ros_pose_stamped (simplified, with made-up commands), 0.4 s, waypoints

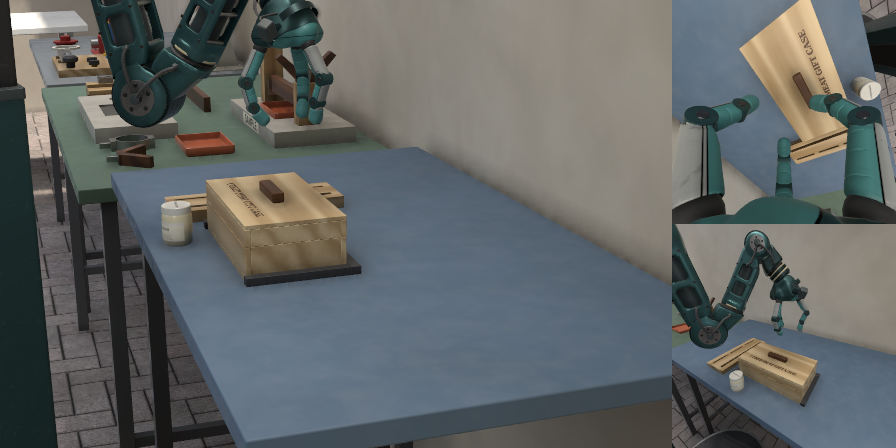R 277 -229 204, 2 -8 -100, -33 94 -8, 68, tips 0 -42 153, 37 21 152, -37 21 152. Base. Camera -365 -1636 491, 43 86 -28, 89 -45 -2
pose: {position: {x: 0.2767, y: -0.2293, z: 0.2040}, orientation: {x: -0.166, y: 0.985, z: -0.039, w: 0.003}}
gripper: {position: 0.0679}
thumb: {thumb_x: 0.0000, thumb_y: -0.0420, thumb_z: 0.1527}
index: {index_x: 0.0366, index_y: 0.0211, index_z: 0.1522}
middle: {middle_x: -0.0367, middle_y: 0.0212, middle_z: 0.1522}
base: {forward: 0.0000, left: 0.0000, turn_left: 0.000}

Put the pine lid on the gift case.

finished: true
